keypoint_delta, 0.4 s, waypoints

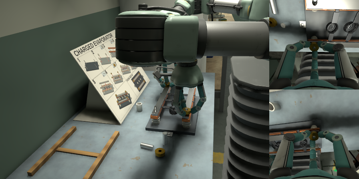R 104 363 894, 0 100 0, 81 0 58, 23, tips 0 -20 146, 14 12 145, -19 5 145. L 135 363 663, 0 100 0, -23 0 97, 22, tips 0 19 146, 15 -11 146, -18 -8 145. Base. Camera 1289, -3 39 92, 100 8 0

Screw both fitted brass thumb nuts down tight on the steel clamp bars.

R500500501513500508489500490t501514493i483492491m516489490 L500500501504500484498500512t500483492i482522486m526503487 B500500500
